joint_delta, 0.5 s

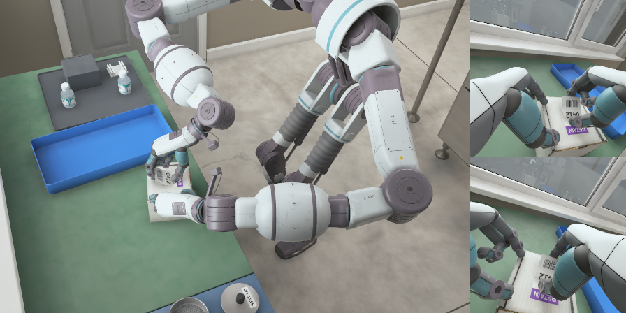R joints 105 9 -99 105 37 -102 128, 666 168 124, 19 10 -98, 87 -49 12, 20, tips 22 33 153, 22 93 154, 9 54 91. L joints 63 64 -50 100 112 -44 8, 680 241 123, -26 -70 -66, -95 31 4, 39, tips 21 -18 153, 21 -100 155, 9 -54 92. Torso joints 466. Base. Camera 1002 1073 1234, -36 -58 -73, -87 48 5

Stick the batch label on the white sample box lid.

R501501495497492504495481t501513498i501489500m500500496 L503498495497494496508502t500500500i497496500m500500500 B500500500
